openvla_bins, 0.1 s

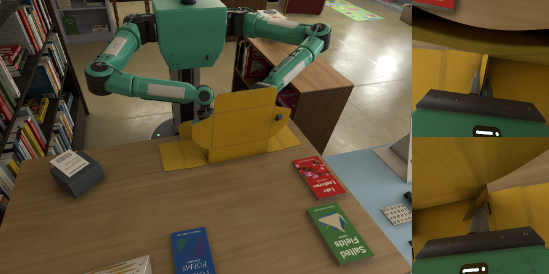R 20 45 1014, 13 96 26, -97 18 -16, 0. L 228 20 1074, 5 90 44, -97 15 -20, 2. Base. Camera 750, 3 -74 -67

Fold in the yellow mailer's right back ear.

136 133 123 127 127 129 0 128 128 128 128 128 128 0 128 128 128
